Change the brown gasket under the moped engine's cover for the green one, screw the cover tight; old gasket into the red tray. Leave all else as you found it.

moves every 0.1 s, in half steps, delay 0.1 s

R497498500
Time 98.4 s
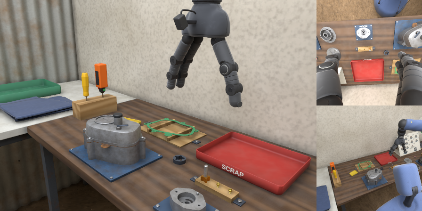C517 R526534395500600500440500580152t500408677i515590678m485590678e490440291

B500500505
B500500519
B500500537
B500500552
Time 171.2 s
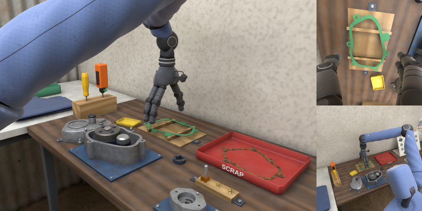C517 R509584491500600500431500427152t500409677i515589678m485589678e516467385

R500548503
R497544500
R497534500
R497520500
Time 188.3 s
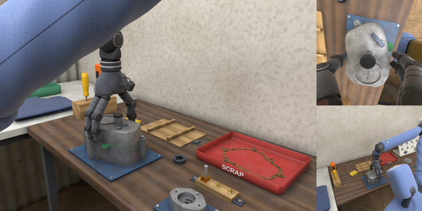C517 R467577442500600501435501424128t500424677i515574678m485575678e520459350

Rt500501500
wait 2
R497468500
R497434500
R495406504e475464468
R491402512500504500500t500504500i500497500m500496500e468458479
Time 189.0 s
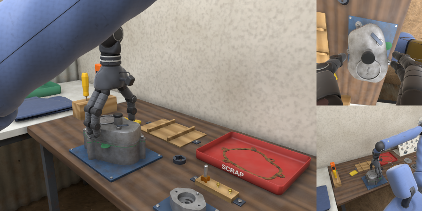C517 R467568442500600502435501424128t500424677i515574678m485575678e517455346

R485422532500516500500t500512500i500489500m500488500
R481452553499530498500
R478470566497536500500t500508500i500489500m500488500
R474474571498538501500t500505500i500489500m500488500
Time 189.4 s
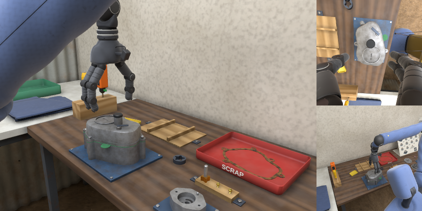C517 R465554450500600501425501434107t500435677i515564678m485564678e511448353

R473474569500538500500t500504500i500489500m500488500e475484560
R473474569502538499500t500506500i500489500m500488500e468480560
R473472569502536499500t500508500i500489500m500488500e454466551
R474474571500536500500t500509500i500490500m500495500e451464551
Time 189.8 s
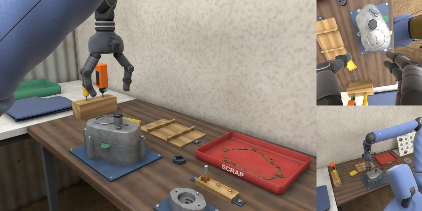C517 R460549465500600501410500457088t500440677i515551678m485550678e503443367

R474474571500538500500t500509500i500495500m500495500e459478555
R474474571503538500500t500509500i500496500m500497500e470492559
R474474571503538500500t500501500
R473472569502536499500t500507499i500491499m500491499
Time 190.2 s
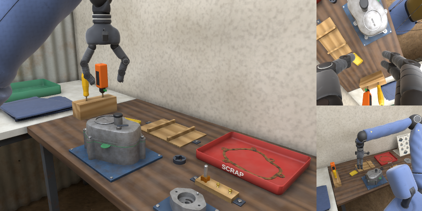C517 R455544480500600501401500484070t500451677i515544678m485544678e494439379

R473474569500536500500t500501500i500499500m500499500
R473474569500538500500t500509499i500494499m500494499e452486555
R474474571502538499500t500502500i500503500m500503500e440476549
R473472569502536499500e445486553
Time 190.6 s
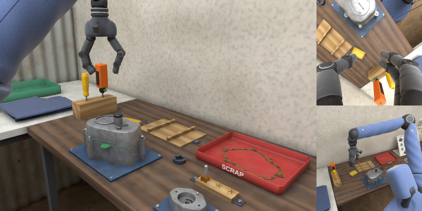C517 R450539495500600500401500512060t500456676i515539678m485539678e483435392

R474474571502536499500e459502558
R477480571500538500500e459506562
R474482571500538500500e445496556
R472484572502536499500e439496555
